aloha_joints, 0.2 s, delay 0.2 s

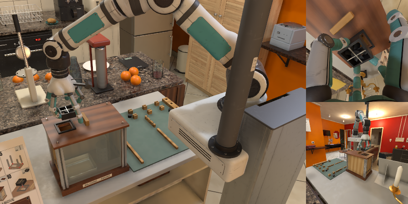R joints -48 43 82 0 56 -40, 481 463 334, 0 0 -100, 4 100 0, 57, tips 0 -37 147, 88 -29 145, 21 29 146, -21 29 146, -89 -29 145. Torso joints 985. Base. Camera -428 679 935, 70 -47 -53, -53 -84 5
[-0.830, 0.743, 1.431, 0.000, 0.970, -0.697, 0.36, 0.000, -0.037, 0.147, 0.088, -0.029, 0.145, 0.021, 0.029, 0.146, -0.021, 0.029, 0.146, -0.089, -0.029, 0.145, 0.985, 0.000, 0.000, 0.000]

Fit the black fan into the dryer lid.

[-0.852, 0.803, 1.392, 0.002, 0.940, -0.695, 0.27, 0.000, -0.023, 0.141, 0.088, -0.029, 0.145, 0.018, 0.018, 0.142, -0.019, 0.019, 0.143, -0.089, -0.029, 0.145, 0.985, 0.000, 0.000, 0.000]
